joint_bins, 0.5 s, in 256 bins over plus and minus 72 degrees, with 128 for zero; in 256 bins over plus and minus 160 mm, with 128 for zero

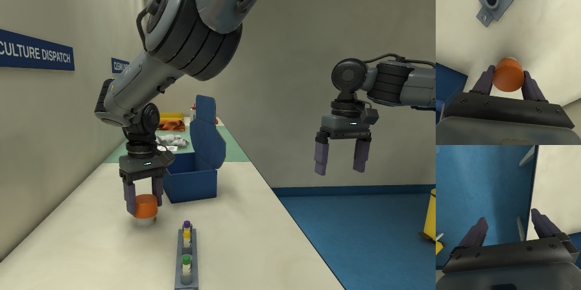R joints 7 -6 -35 92 -7 -101 42, 392 26 147, 0 0 -100, 0 100 0, 94. L joints 29 27 0 40 -55 -61 63, 510 470 47, 0 0 -100, -43 90 0, 58. Torso joints 605. Base. Camera -150 467 346, 94 -25 -23, -26 -97 2

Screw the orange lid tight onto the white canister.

128 128 128 128 128 128 128 255 137 136 95 121 119 152 47 130 128 128 128 128
